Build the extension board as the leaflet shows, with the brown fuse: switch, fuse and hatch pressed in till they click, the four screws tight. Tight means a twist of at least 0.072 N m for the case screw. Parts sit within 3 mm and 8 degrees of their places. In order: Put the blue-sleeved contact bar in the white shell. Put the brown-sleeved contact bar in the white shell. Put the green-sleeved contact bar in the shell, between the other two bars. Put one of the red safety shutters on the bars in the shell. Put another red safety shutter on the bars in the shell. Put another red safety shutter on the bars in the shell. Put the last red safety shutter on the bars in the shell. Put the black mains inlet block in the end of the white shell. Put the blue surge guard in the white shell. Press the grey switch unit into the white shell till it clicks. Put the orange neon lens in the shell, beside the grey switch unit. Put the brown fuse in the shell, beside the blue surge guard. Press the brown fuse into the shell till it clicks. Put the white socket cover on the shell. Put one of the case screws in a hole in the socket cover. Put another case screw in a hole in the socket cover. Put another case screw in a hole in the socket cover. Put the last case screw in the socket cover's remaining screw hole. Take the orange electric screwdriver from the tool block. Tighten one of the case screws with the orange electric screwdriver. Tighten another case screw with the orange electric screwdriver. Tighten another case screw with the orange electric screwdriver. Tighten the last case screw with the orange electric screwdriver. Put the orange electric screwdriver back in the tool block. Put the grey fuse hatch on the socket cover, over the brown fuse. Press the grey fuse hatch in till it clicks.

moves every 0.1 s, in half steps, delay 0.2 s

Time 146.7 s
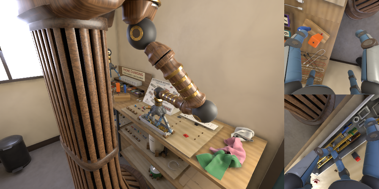C522 R531659478499600500578501562000t500493680i632500668m500510681r362500665e572576382 L410596607500600500516500401195t500610679i610500679m500390679r390500679e326532546

Rt500498500m500504500
Rt500494500i503500498m500507500r502500501
Rt500493499i508500494r501500501
Ri510500493r498500498
Rt500496500i509500493m501505501r496500496
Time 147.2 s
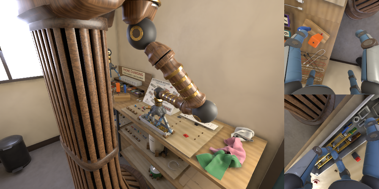C522 R531659478499600500578501562003t500490679i632500668m500512679r362500664e571576382 L410596607500600500516500401195t500610679i610500679m500390679r390500679e326532546

Ri507500495r496500496
Rt500497502i505500496m501506502r493500494
Rr495500496
Rm501507503
Rt500497502i502500498
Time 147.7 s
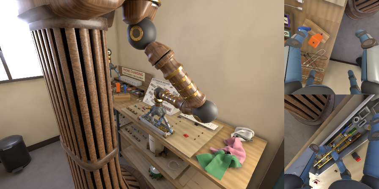C522 R531659478499600500578501562007t500486677i645500658m500513677r357500660e571576382 L410596607500600500516500401195t500610679i610500679m500390679r390500679e326532546

R499498498t500497503m501507504
R499486498
R503472497501500502500t500491502m501512503
R514454491t500489500m500512501
R527442481500502500500t500493499m500505499
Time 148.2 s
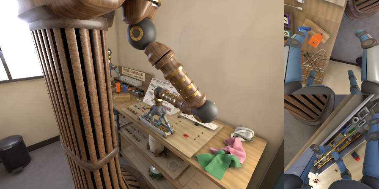C522 R531658478499600501578500562013t500484680i644500659m500517680r354500657e572575382 L410596607500600500516500401195t500610679i610500679m500390679r390500679e326532546

R552456468500506500500t500498499m499500499
R575480455500508500500
R585494452498508501500m499498499
R588498451497508499500m500499499
R586498449499508498500
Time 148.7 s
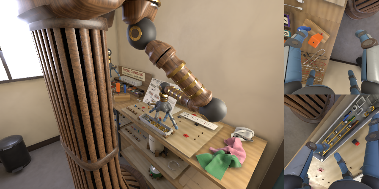C522 R541648472499600501580500559029t500476679i644500659m500524680r354500657e576568372 L410596607500600500516500401195t500610679i610500679m500390679r390500679e325532546

R584500450500508500500
R586502449500508500500
R586504449499508498500
R583510453499508498500
R576516457499508498500e503474473
